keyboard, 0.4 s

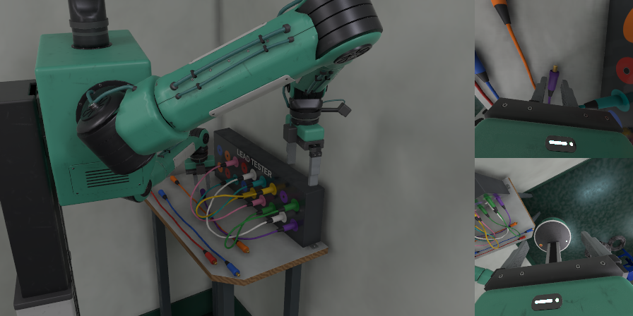R 150 518 1049, 0 100 0, 31 0 -95, 110. L -133 902 1672, 8 100 1, 99 -8 15, 30. Base. Camera 1738, 0 42 91, 100 0 0

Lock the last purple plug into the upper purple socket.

L> f16 s1
